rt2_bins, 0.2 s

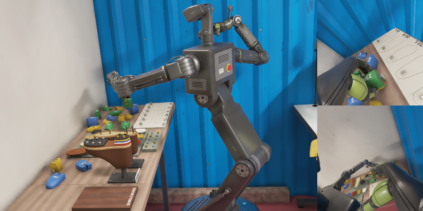R 132 -210 485, -11 91 -40, 98 16 8, 96, tips 15 -12 123, 21 106 124, 4 106 125, -13 107 122, -28 104 102. L 559 109 106, -12 -8 -99, -50 86 -1, 34, tips 15 -23 124, 24 -72 125, 6 -71 125, -10 -43 56, -22 -42 51. Base. Camera -911 1634 694, 60 -75 -29, -79 -60 -9

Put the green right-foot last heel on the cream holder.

0 128 128 128 128 128 128 0 128 128 128 128 128 128 128 128 128 128 128 128 128 128 128 128 128 128 128 128 128 203 128 128 128 128 128 128 128 128 128 128 128 128 128 128 128 131 119 127
